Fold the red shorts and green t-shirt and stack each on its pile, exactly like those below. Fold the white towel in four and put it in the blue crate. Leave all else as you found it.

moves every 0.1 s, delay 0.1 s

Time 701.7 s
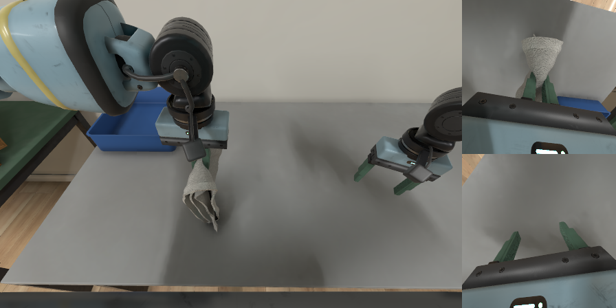C548 R595596310500600500409500541080e645537250 L486572307495600500400495507012e413517292 E500549

L487483507501510502500
L487483509501510502500
L487483510501511502500
L487483512501511503500
L488484513500511503500
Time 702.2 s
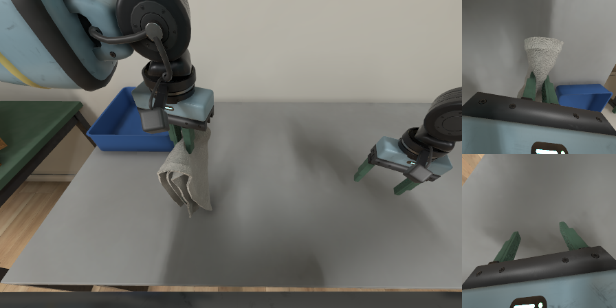C548 R595596310500600500409500541080e645537250 L478562312492600503404491527012e409514289 E500549

L488485513500511503500
L487486514501511502500
L487488514501512502500
L486489514501512503500
L486490514502511503500
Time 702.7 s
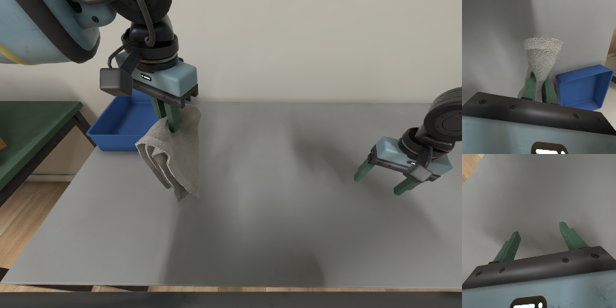C548 R595596310500600500409500541080e645537250 L472556319489599505411488545012e408512288 E500549

L487491514503511503500e495494495
L486492514504512504500e495489493
L486492514504512504500e495488492
L486492514503511503500e495491493
L486493514503511503500
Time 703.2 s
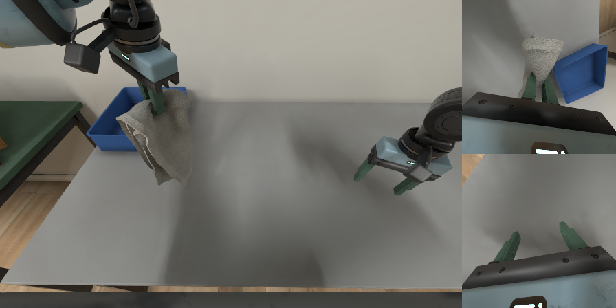C548 R595596310500600500409500541080e645537250 L464551327485598514424480561012e405508285 E500549

L487493514504511503500
L487494514504510503500
L487494514503510503500
L488495514503510503500
L489496514503509503500
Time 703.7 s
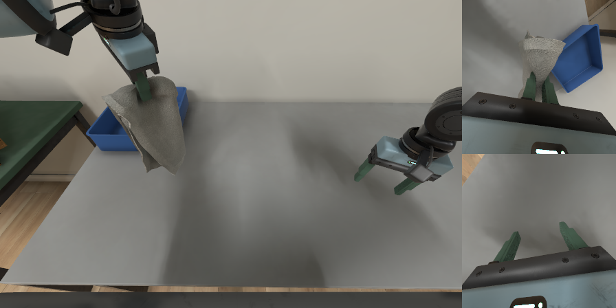C548 R595596310500600500409500541080e645537250 L457547335484596523438472574012e401508283 E500549

L489497513503509503500
L489497512503508503500
L490497512503508503500
L491498511502508502500
L491499510502507502500
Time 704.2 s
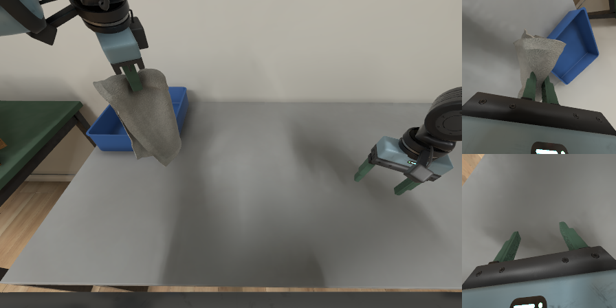C548 R595596310500600500409500541080e645537250 L451546342483594530452466581012e399508281 E500549

L492499510502506502500
L494499508502505502500
L496499505
hold
hold
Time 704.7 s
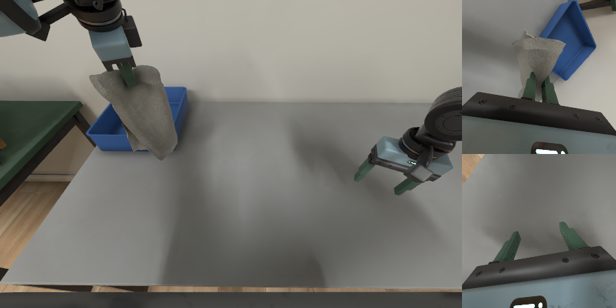C548 R595596310500600500409500541080e645537250 L447546346483593534460462583012e397510281 E500549

L501500500500501500500
hold
hold
hold
B501501500
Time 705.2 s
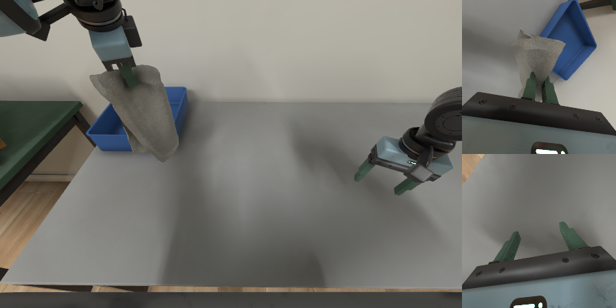C548 R595596310500600500409500541080e645537250 L448546346484593534460463584012e397510281 E500549

B505507500
L499500500 B510515500
B515522500
B519527500
B521529500
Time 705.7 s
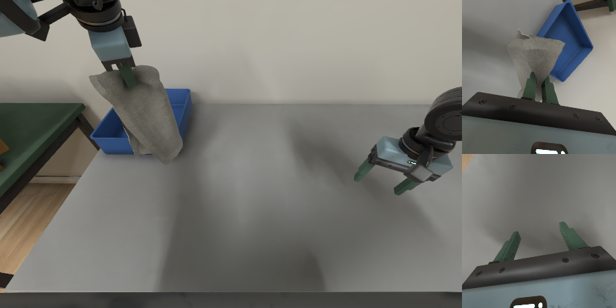C548 R595596310500600500409500541080e646537249 L447545346484593534460462584012e398510280 E500549

B520529500
B518526500
B514520500
B509512500
hold
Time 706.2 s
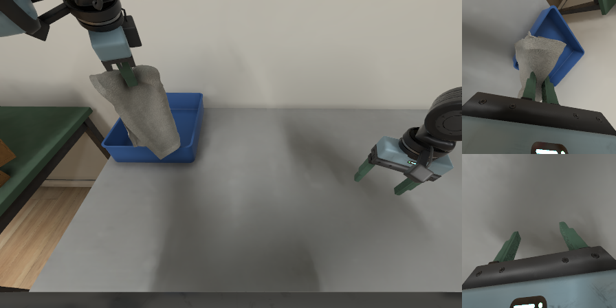C549 R596596310500600500409500541080e646537249 L448546346484593534460463584012e398510280 E500549

hold
hold
hold
hold
hold
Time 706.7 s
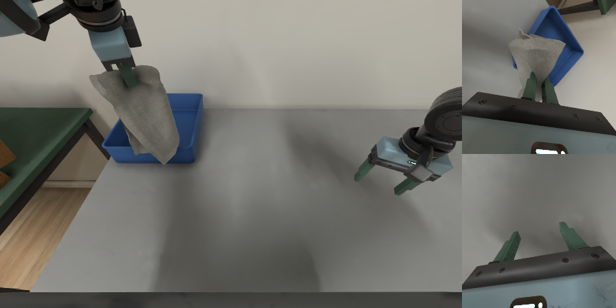C548 R595596310500600500409500541080e645537250 L447546346484593534460463584012e397510281 E500549

hold
hold
hold
hold
hold
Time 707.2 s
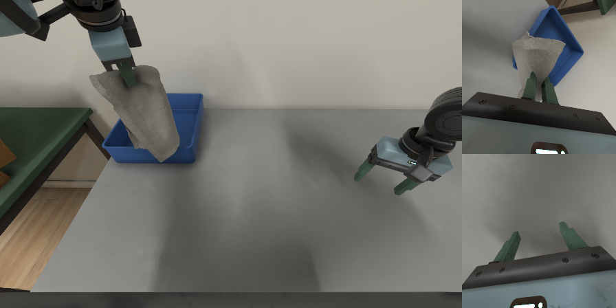C548 R595596310500600500409500541080e645537250 L447546346484593534460463584012e397510281 E500549

hold
hold
hold
hold
hold
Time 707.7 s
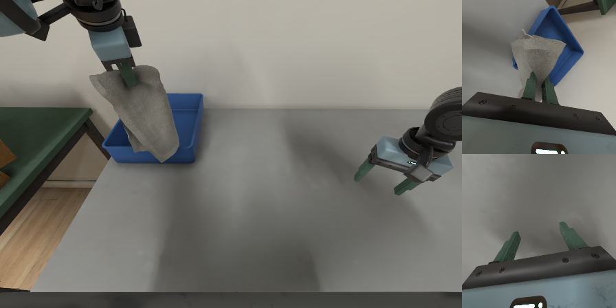C548 R595596310500600500409500541080e645537250 L447546346484593534460463584012e397510281 E500549

hold
hold
hold
hold
hold
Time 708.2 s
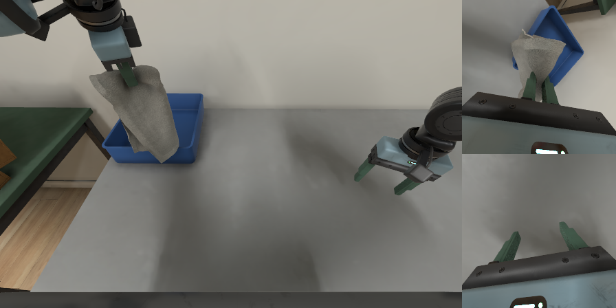C548 R595596310500600500409500541080e645537250 L447546346484593534460463584012e397510281 E500549

hold
hold
hold
hold
hold
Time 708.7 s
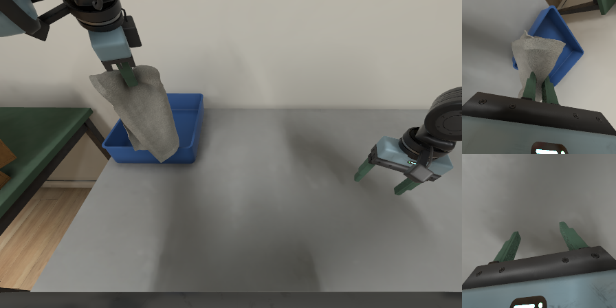C548 R595596310500600500409500541080e645537250 L447546346484593534460463584012e397510281 E500549

hold
hold
hold
hold
R495499501499502502500 L496500497500502500500
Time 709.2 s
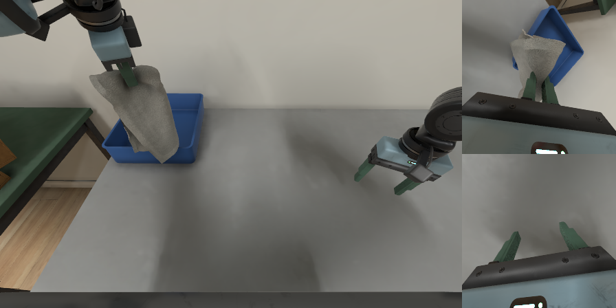C548 R595596310500600500409500541080e645537250 L447546346484593534460463584012e397510281 E500549

R490498502497504503500 L491500495500504500500
R487498503497505504500 L488500493500505500500
R485498504497506505500 L488500493499506500500
R484498504496506506500 L488500492499507500500
R483497505495507507500 L487501492499507500500
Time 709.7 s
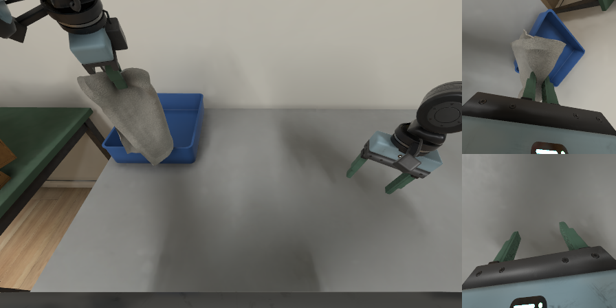C548 R588595311491599494414495550080e643537255 L442546342488593534468463587012e390512276 E500549

R481497505495508507500 L485501491499507500500
R479497506495508507500 L485501491499507500500
R478496506494508508500 L485501491499508500500
R477496506494509509500 L485502492499508500500
R477496506494510509500e494499510 L485503492499508500500
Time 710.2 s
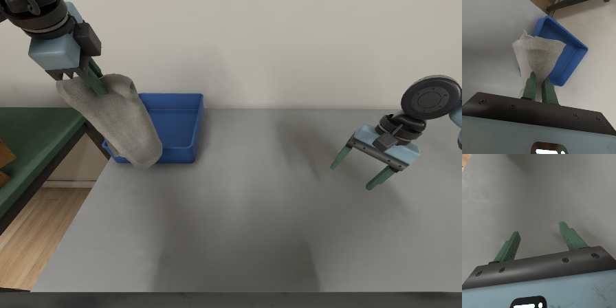C548 R578593314477596487423490563080e640538260 L434546337492594534479465591012e383514271 E500549

R476496506494509508500 L485505493500507501500
R476495507494509508500 L484509494501506501500
R475495508494510509500 L483515495501506500500
R475496508494510510500 L483520495501506500500
R475495508494510509500 L484523495501506500500
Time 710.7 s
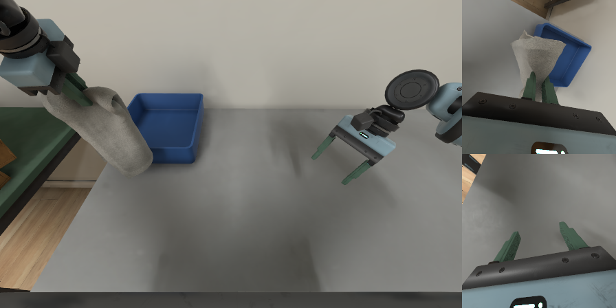C548 R564590318459589481438487577080e635539267 L425552334496593536490464593012e375520263 E500549

R475495507494510509500 L488525494501506500500
R475495507493510509500e494502508 L491525494501505500500e488510485
R476495508493510509500e493502509 L495523493502504501500
R476495508494510509500e494504507 L498521492502503501500
R477496507494509509500e494506507 L500521490502501500500
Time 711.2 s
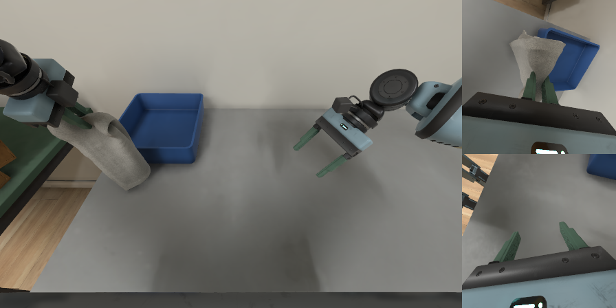C548 R550587322441578480456489589080e632540272 L420565330499592538499462592012e369526255 E500549

R478495508495509508500 L500519490503500500500
R479496507495509508500 L500519488503501500500
R479495507495509508500 L500518488503501500500
R481496507495508507500 L500518488503500500500
R482496507496507506500 L500517488503500500500
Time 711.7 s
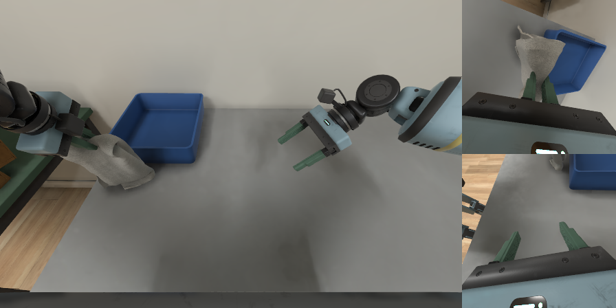C548 R538585326427566484473494596080e629544275 L420576324499590543499457590012e365532249 E500549

R484496506496507506500 L500515488503500500500
R486496505496506506500 L500514488502500500500
R488497504496505505500e497501503 L500513490502500500500
R489498504497504504500 L500511491502500500500
L500506495
